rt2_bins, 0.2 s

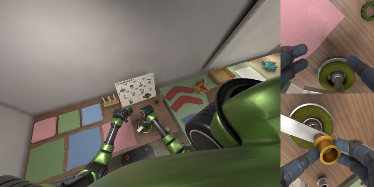R 333 -159 180, 26 -15 -95, 84 -45 30, 21, tips 0 -19 144, 12 19 146, -12 20 146. L 425 -32 167, 0 0 -100, 60 -80 0, 55, tips 0 37 145, 12 -36 146, -12 -35 146. Base. Head -20 58. Camera 97 -23 1073, 50 -18 -85, -34 -94 0

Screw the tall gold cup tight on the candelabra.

0 128 128 128 127 128 93 242 128 128 128 128 128 128 128 128 128 128 128 128 128 128 128 143 128 128 128 128 128 128 128 128 128 128 128 128 128 128
